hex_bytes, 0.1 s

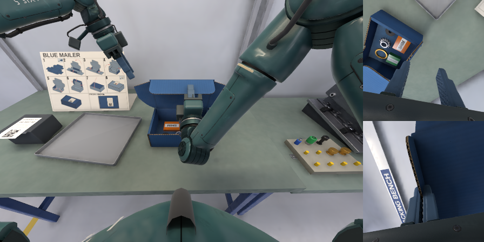R 30 187 372, 0 -29 96, 0 96 29, 2. L -187 158 448, 31 95 11, -34 0 94, 45. Base. Head 0 41. Camera 406, 0 66 75, 100 0 0

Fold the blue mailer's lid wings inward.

800800800800800800FFF800800800800800800980800800800800800
